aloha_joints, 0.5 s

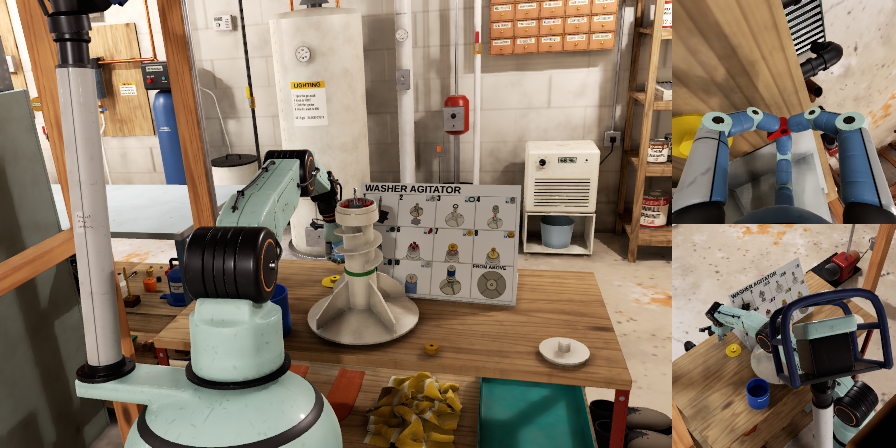R joints -5 68 40 -17 52 68, 716 16 747, 22 -19 -96, 56 -77 29, 11, tips 0 -14 132, 11 6 131, -12 7 132. Torso joints 223. Base. Camera -771 -386 1409, 90 26 -33, 26 -96 -7
[-0.091, 1.179, 0.695, -0.292, 0.903, 1.180, 0.08, 0.000, -0.014, 0.132, 0.011, 0.006, 0.131, -0.012, 0.007, 0.132, 0.223, 0.000, 0.000, 0.000]

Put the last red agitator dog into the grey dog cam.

[-0.186, 0.988, 1.000, -0.213, 0.888, 1.243, 0.00, 0.000, -0.012, 0.131, 0.010, 0.006, 0.130, -0.008, 0.005, 0.130, 0.223, 0.000, 0.000, 0.000]
